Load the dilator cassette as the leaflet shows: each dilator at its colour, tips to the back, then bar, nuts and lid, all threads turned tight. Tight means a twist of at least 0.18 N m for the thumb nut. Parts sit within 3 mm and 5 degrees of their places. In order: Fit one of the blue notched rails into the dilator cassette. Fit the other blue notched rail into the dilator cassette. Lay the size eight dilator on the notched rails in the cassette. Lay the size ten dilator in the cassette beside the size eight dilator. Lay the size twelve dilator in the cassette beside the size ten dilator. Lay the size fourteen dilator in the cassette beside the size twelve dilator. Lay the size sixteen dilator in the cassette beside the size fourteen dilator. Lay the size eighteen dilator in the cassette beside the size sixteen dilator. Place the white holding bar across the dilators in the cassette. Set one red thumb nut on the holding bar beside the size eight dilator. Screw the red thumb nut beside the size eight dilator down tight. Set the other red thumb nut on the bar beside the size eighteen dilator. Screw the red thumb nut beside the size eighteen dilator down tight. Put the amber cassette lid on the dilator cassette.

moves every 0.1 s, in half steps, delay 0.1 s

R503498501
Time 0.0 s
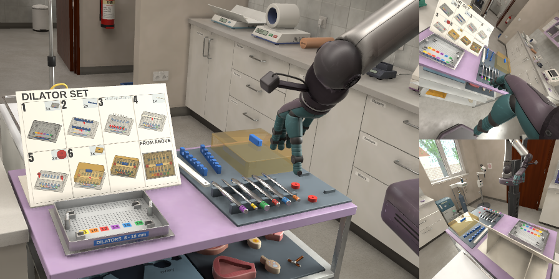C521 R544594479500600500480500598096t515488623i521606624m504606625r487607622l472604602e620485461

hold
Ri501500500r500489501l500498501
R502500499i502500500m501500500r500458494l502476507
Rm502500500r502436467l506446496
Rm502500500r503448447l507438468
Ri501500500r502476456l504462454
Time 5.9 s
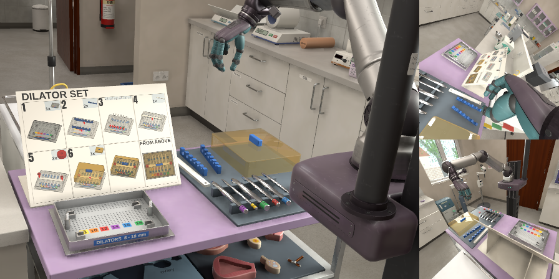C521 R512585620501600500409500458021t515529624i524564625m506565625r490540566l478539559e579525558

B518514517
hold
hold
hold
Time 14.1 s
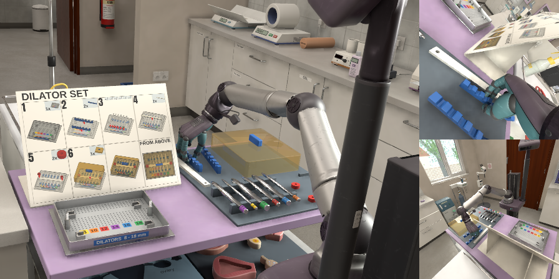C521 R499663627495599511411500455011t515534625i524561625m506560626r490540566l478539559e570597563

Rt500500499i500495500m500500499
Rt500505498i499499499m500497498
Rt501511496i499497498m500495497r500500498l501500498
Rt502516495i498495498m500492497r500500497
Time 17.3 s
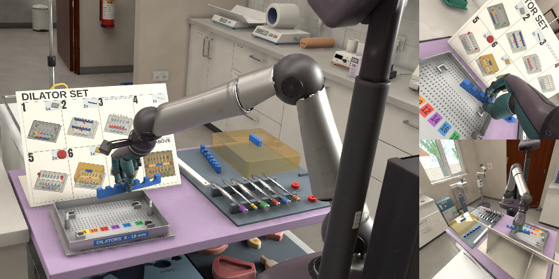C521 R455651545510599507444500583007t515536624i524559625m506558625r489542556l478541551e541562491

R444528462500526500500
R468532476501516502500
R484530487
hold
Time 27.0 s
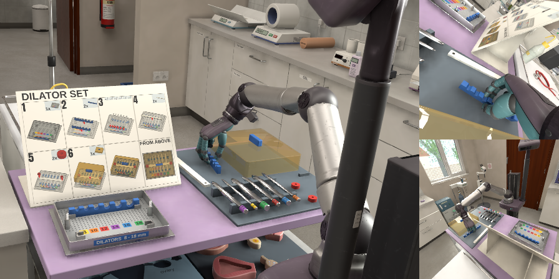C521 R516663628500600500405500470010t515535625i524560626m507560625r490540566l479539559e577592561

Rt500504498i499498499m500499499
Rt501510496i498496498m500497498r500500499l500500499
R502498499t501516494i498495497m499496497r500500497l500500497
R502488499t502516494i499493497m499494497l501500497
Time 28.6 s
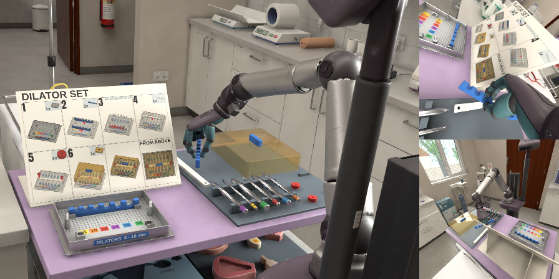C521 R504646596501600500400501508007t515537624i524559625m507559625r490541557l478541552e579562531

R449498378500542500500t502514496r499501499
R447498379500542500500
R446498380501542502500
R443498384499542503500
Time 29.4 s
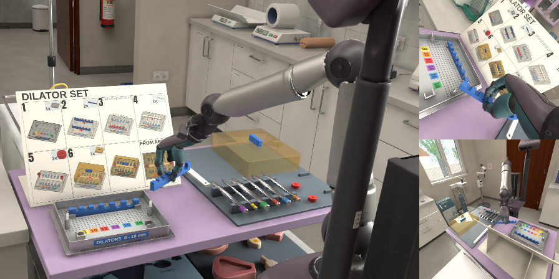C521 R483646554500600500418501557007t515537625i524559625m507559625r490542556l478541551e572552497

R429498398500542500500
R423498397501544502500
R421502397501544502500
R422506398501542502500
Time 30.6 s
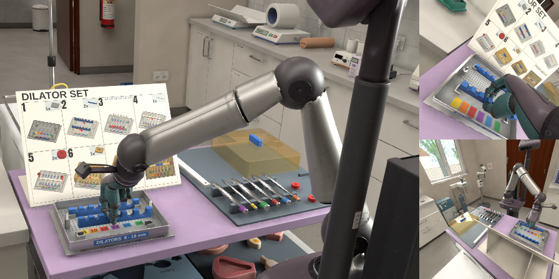C521 R456656517501600499457501590007t515537625i524559625m507559625r490542556l478541551e546559486

hold
hold
R502502499499502498500
R502506499497504495500
R502508499496506493500
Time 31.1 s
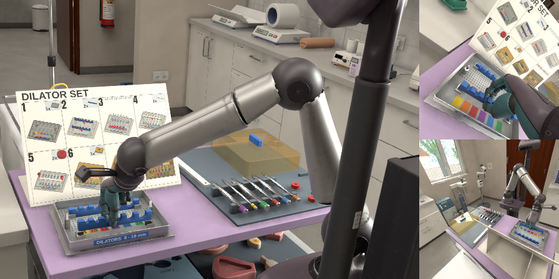C521 R455658517501600499458501591007t515537625i524559625m507559625r490542556l478541551e545560486

R503506501
R503508501499504496500
R502508499
R502514499
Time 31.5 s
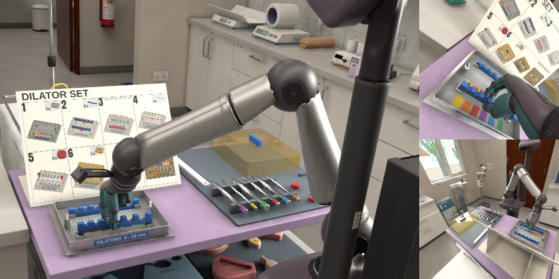C521 R456660517504600497460504592007t515537625i524559625m507559625r490542556l478541551e543561487

R502516499
R504516499
R503514498
R503510498
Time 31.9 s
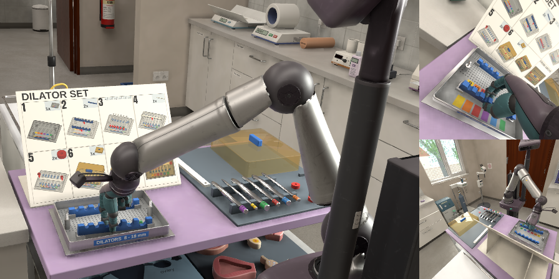C521 R456662517505600498461504592007t515537625i524558625m507559625r490542556l478541551e542562487

R502508499
hold
hold
R503494498
R503482498
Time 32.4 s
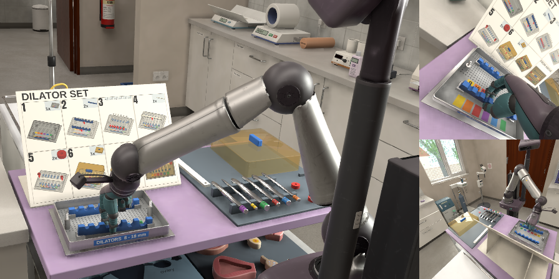C521 R455662517504600498461504592007t515537625i524558625m507559625r490542556l478541551e541562486

R502474499
R502470499
R504478499
hold
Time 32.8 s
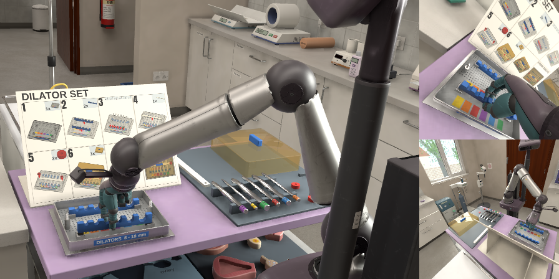C521 R455659517505600498461504592007t515537625i524558625m507559625r490542556l478541551e543561487

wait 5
R503498501
hold
hold
R503502501506500501500
R502506499510500501500
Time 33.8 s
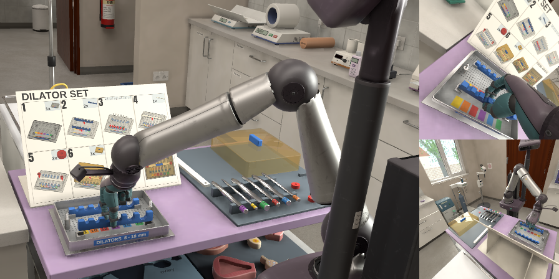C521 R456658517505600498461503592007t515537625i524558625m507559625r490542556l478541551e544561487

R501508497510500501500
R501506497509500499500
R503506501
R503508501503500501500
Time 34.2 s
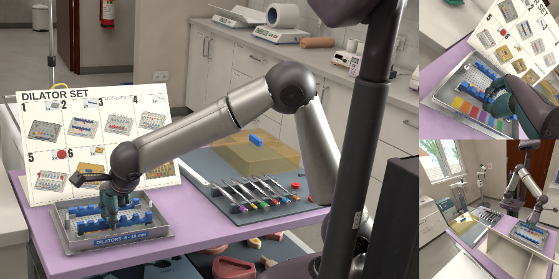C521 R455659517505600503461499592007t515537625i524558625m507559625r490542556l478541551e542561485

R503512501
R502516499
R502516499
R502514499
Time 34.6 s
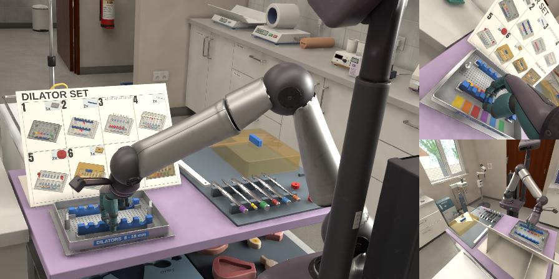C521 R455662517505600504461498592007t515536625i524558625m507559625r490542556l478541551e541562484

R503508501
hold
hold
Rt502511497i499495499m499494498r500501500
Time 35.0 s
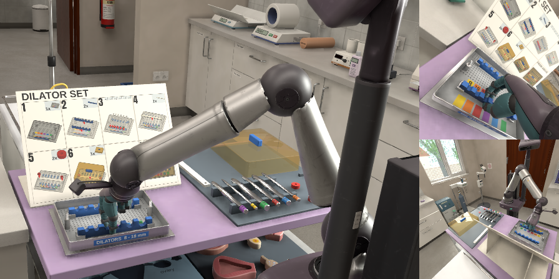C521 R455663517504600504461498592007t515537625i524558625m507559625r490542556l478541551e540562484

Rt501504499i500498500m500498499
Rt500499500i500501500m500501500r500499500
Rt500496500i500503500m500503500r500499500
Rt500495500i500504500m500504500
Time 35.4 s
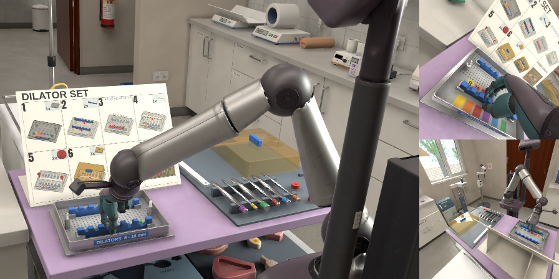C521 R455663517504600504461498592010t515536625i524560626m507560625r490542556l478541551e540562484

Ri500503500
Ri500500499m500500499
Rt500496501m500499500
R503498498m500499500
R503482498t500496500
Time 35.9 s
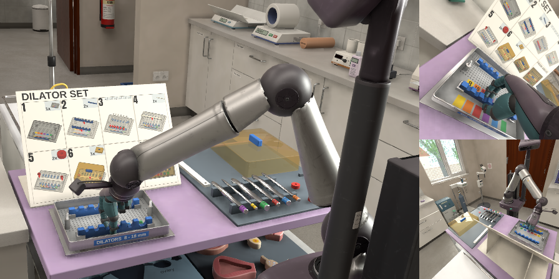C521 R455663517504600504461498592014t515533624i524561625m507563625r490542556l478541551e540562484

R504462499t500496501
R506430506500496500500t500497500i500501501r500500502l500499501
R515412516500490500500t500499500l500499504
R535418542501474502500t500501499r500499506l500499503
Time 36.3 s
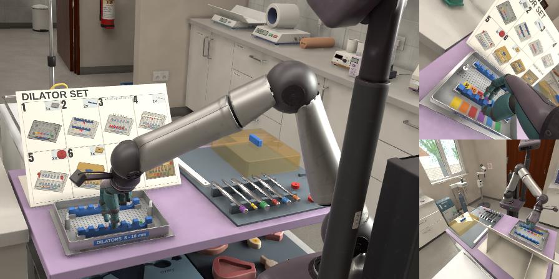C521 R456656518505600504460498592019t515529625i524562625m507563625r490541557l478541552e543561485

R560440571501456502500r500499504l501499505
R578466595501444502500l501499504
R584484600499438503500r500500502l501499504
R580494589499442503500m500501500r500500502l500500502
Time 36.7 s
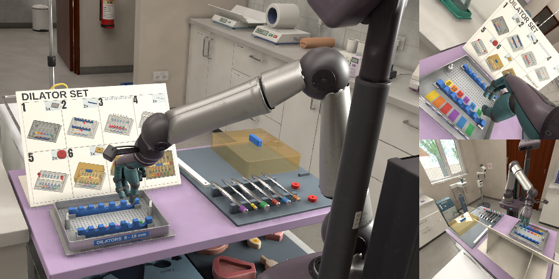C521 R467646532502600505435498576017t515530624i524562626m507563625r490540562l479539558e562553491

R572498577499448503500r500500502l500500502
R567498566499452503500r500500502
R565498560501456502500r500500502
R565498556501458502500r500500502
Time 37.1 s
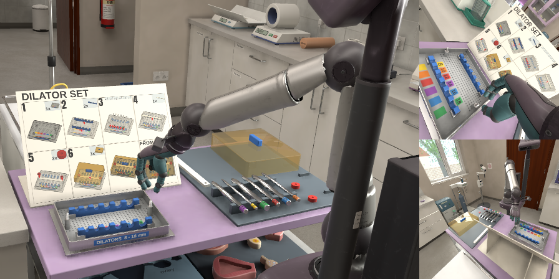C521 R478646544499600504415497553018t515530624i524562626m507563625r490540565l478539560e573551495

R564498551501460502500
R568500549499458503500
R574498547499456503500
R580498546499452503500
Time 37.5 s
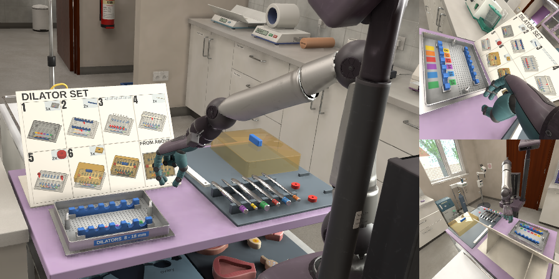C521 R490646553498600504405496531018t515530624i524562626m507564625r490540566l478539560e579551499

R593498544499448503500
R607498543498440504500
R621498538498436504500
R629498533498434504500
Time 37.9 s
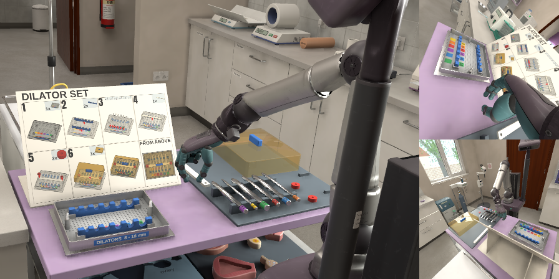C521 R506646560495600502400495499018t515530624i524562626m507564625r490540566l478539560e583551503

R627502527497438502500
R617506522497442499500
R600512518497452499500
R583518513497460499500
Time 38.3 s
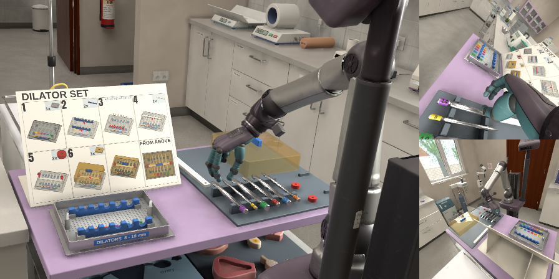C521 R526647564493600498407493465018t515530624i524562626m507564625r490540566l478539560e585553509

R560522508499472498500
R537524505499482498500
R518518502
hold
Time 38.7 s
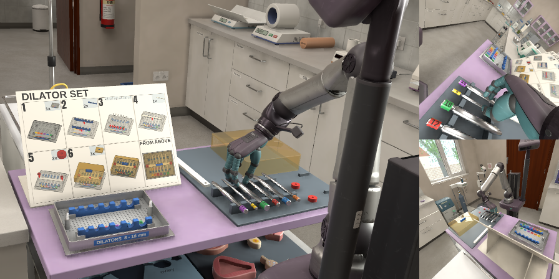C521 R534651566493600497412493453018t515530624i524562626m507564625r490540566l478539560e587554514

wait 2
R501500497
hold
Ri499499500
Rt501504499i499497499m499498499r500500499l501500499
Rt500501500i500499500m499500500r500499500l501500500
Rt501504499i500497499m500498499r500500499l501500499
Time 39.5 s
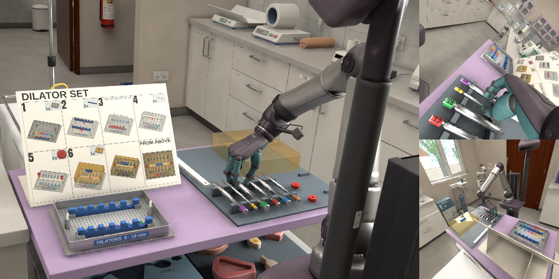C521 R534651566494600497412493453014t515532624i524561625m506563625r490540566l479539559e587555515

Rt501508498i499496499m500496499r500500497l500500497
Rt501512496i499494498m500494498l500500497
Rt501510497r500500497
Rt499495502i501502501m500502501r500500503l500500502
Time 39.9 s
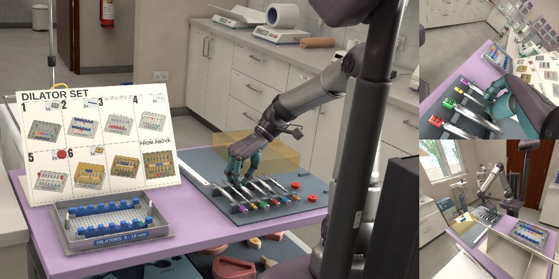C521 R534651566494600497412493453001t516541621i523556624m506558623r490540563l479539557e587555515

R502502499t500497502i500501501m500501501r500500501l500500501
R502512499500498500500t499493502i500503501m500502501r500500503l500500502
R500522500t499495502i500503501m500501501l500500501
R500530500
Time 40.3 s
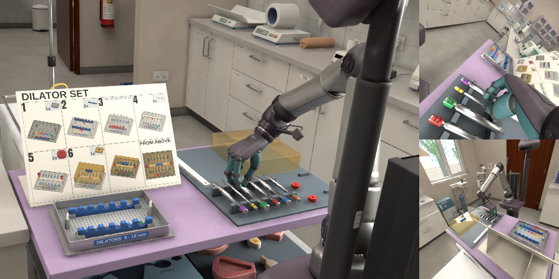C521 R534653566494600497412493453008t515536623i523558625m506560624r490540565l478539559e587555516

R499532498t500497501
R502528499
R501520497
R502510499
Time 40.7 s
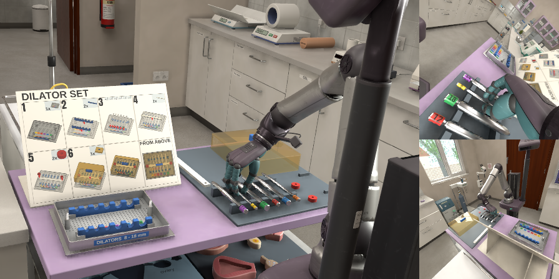C521 R534658566494600496412493452012t515533624i523560625m506560625r490540566l478539559e587556519

R502504499
hold
hold
hold
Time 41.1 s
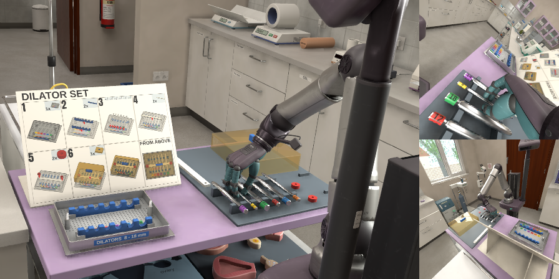C521 R534659566494600497412493452012t515533624i523560625m506560625r490540566l478539559e587556520

hold
R501500497
Rm500501501
hold
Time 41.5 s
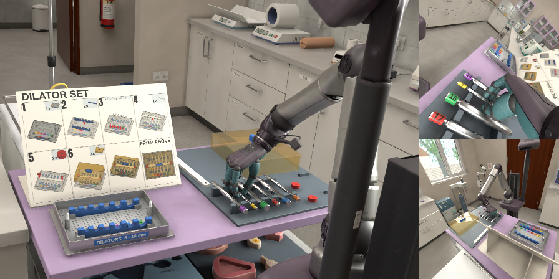C521 R534659566494600497412493453012t515533624i523560625m506560625r490540566l478539559e587556520

hold
R501500497t500505500i500495500m500495500
hold
Ri500494500m500494500
Rt500499500i500494500m500499500
Rt500505499i500497499m500498499
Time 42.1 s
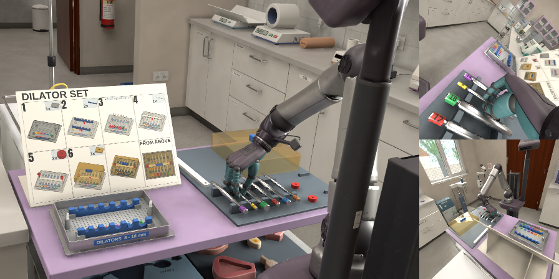C521 R534659566494600496412493452005t515536625i524556626m506556626r490540566l478539559e587556520

Rt501511496i499496497m500496497r500501498l501500498
Rt502516494i498494496m500493496r500500497
Rl501501497
R503494498i498493498r500500497
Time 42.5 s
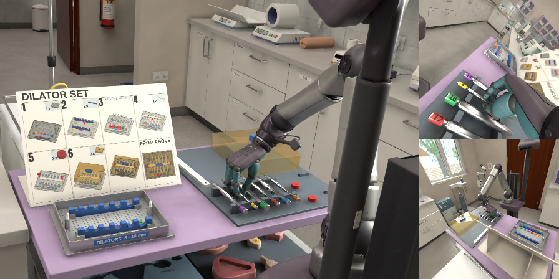C521 R534659566494600497412493452003t515537624i524555625m506555625r490540564l479539558e587556520

R503478498t501513496r500500497l501500498
R496460493r500500497l500500498
R474452479
R448456457499502503500r500500497l500500498
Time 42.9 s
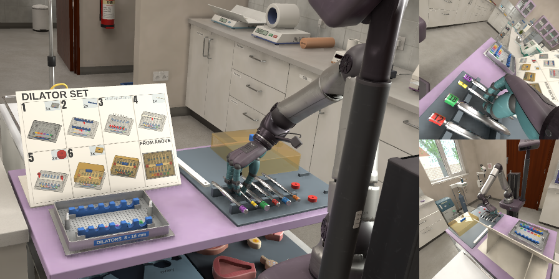C521 R533655565494600497412493452003t515538624i523555626m507555625r490540561l479540555e586555516

R424470438498502504500
R408484424498502504500r500501497l500501498
R396494417496502505500
R393498417
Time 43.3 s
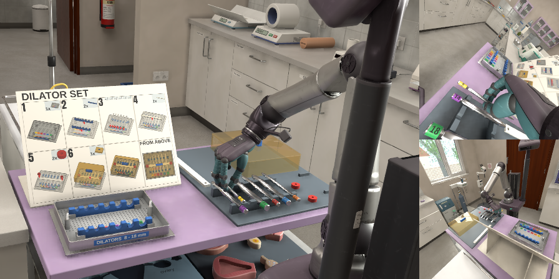C521 R520650555492600496412491453003t515538624i523556626m507555625r490540558l479540552e584553510

R393498420497502507500r499501499l500501499
R390498423
R386496428497502507500
R384498435497502507500r500502499
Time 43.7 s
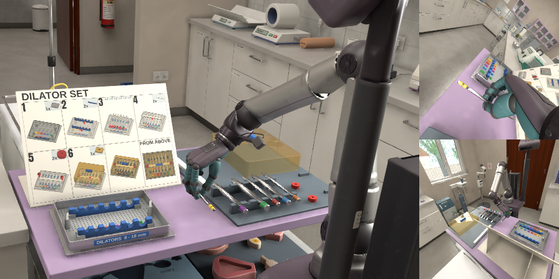C521 R503650543490599494412488454003t515538624i523556626m507555625r490541557l478542551e581553509

R379498443497504507500
R377498447497502507500
R375498455499502506500
R373498459499502506500
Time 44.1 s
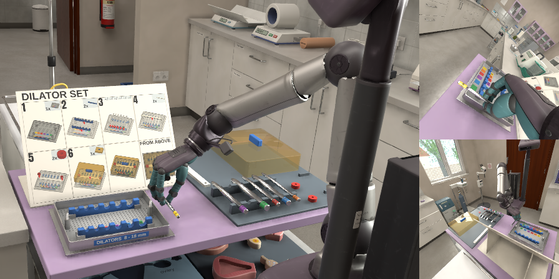C521 R480650531487599492412485456003t515538624i523556626m507555625r490543556l478542551e573556516

R371498467499504506500
R372498472497502507500
R377500475497502507500
R385502477499502506500
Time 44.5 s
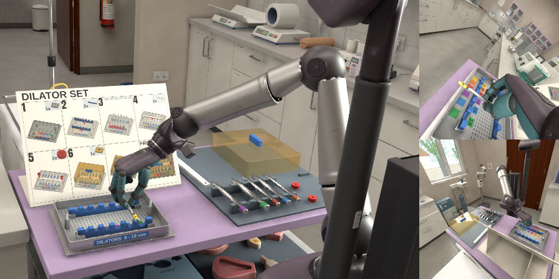C521 R457650525484598491412482457003t515538624i523556626m507555625r490543556l478542551e560562523

R403506480499502506500
R424510485
R450514490
R471516495499502503500
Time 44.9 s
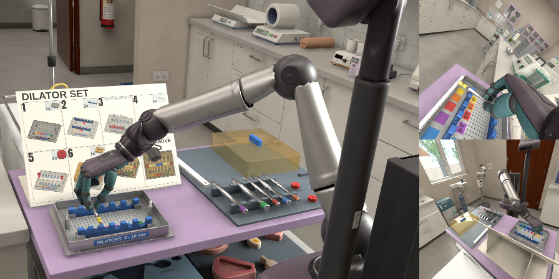C521 R440652522482598490412480458003t515538624i523556626m507555625r490543556l478542551e549568525

R489512498
hold
R502500499501500502500
hold
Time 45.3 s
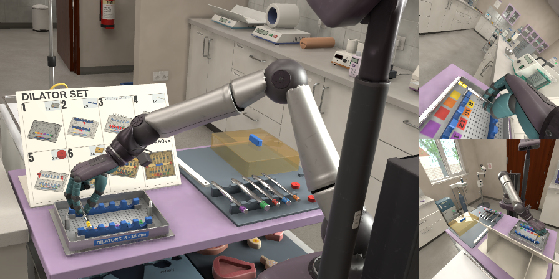C521 R437654521481598490412479458003t515538624i523556626m507555625r490543556l478542551e547569526

hold
R502504499501496502500
R502508499503494501500
R502512499503492501500
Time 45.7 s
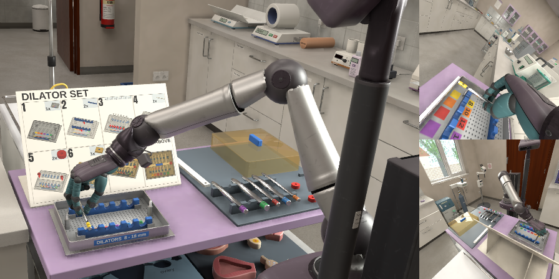C521 R437655521481598491412479457003t515538624i523556626m507555625r490543556l478542551e547570527

R502510499
R502512499
R503514501500498500500
R503518501
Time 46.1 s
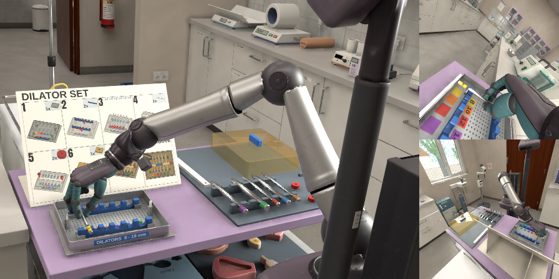C521 R437657521481598491413479454003t515538624i523556626m507555625r490543556l478542551e546571528

R503520501e489508502
R502514499e492504498
Re493502497
hold
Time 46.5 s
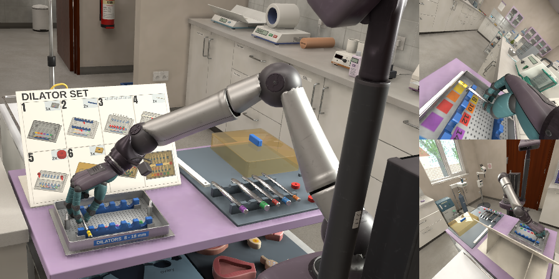C521 R437660522481598491414479454003t515537624i523555626m507555625r490543556l478542551e545572529

hold
R503500498t501507498i500496499m499497499
Rt501500500i500501500m500499500
Rt500498500i500502500m500502500
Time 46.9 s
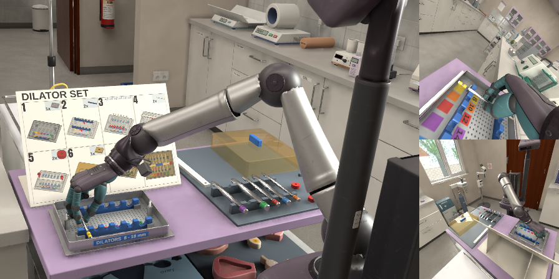C521 R437660521481598491414479454003t515537624i524556626m506555625r490543556l478542551e545572529

Rt500496500i500504500m500504500
Ri500503500
Rt500498500
Rm501503500
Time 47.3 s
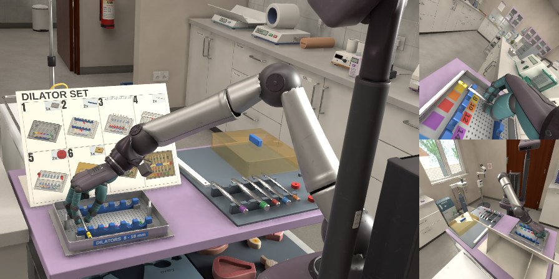C521 R437660522481598491414479454010t515533624i524560626m506557625r490543556l478542551e545572529

Rm501503500
R502488499m501503500
R503470498m500503500
R511446502m500503500
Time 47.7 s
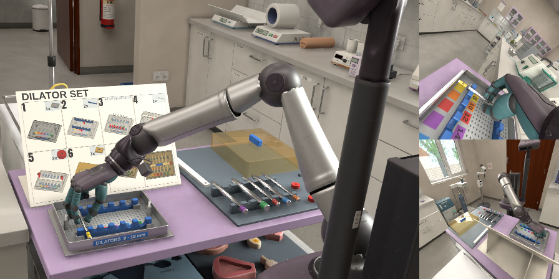C521 R437659521481598491414479454011t516533624i523560626m507559625r490543556l478542551e545571528

R527426511502500499500
R554428524i500501499r500498504l501498502
R586446540501500497500m499499500r500499504l500499503
R612472551501500497500r500498507l501498506
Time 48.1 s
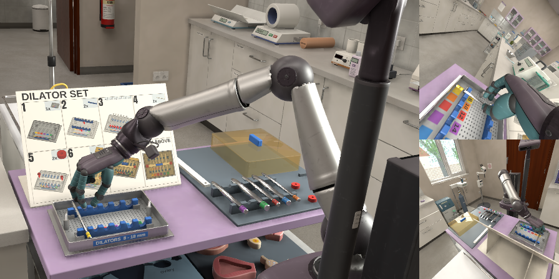C521 R445648525482598491414480454013t516533624i523560625m507561625r490541559l478540553e554565524

R624488558502500496500
R626496558502500496500r500500504l500500503
R628498557r500500502l500500502
R626498558501500494500r500500502l500500502e562476474
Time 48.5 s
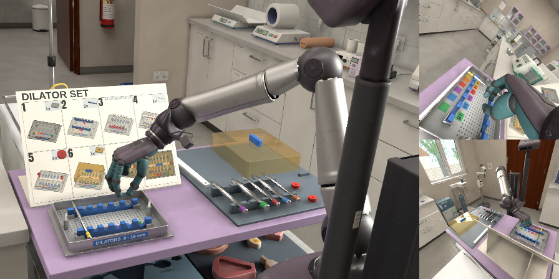C521 R466646535483598493413482454012t516533624i524561625m506560625r490541564l478540558e568559522

R627498556t499500500e552478471
R625498557501498494500
R626500558r500500501
R626500558501498494500
